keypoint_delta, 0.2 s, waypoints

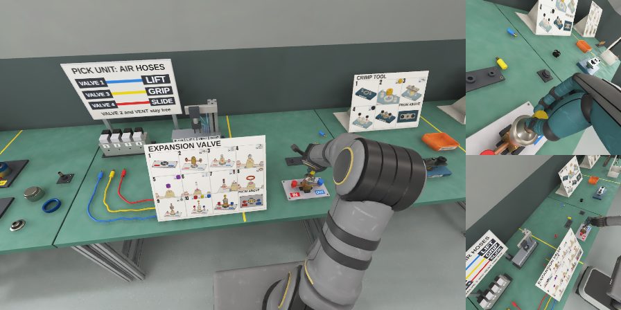R 311 613 503, -10 98 19, 89 0 47, 9, tips 16 27 104, 16 48 104, 3 49 104. Base. Camera 737, 0 72 69, 100 0 0

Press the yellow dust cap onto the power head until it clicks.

R500504500504499500496500496t498501501i501510501m500506501 B500500500
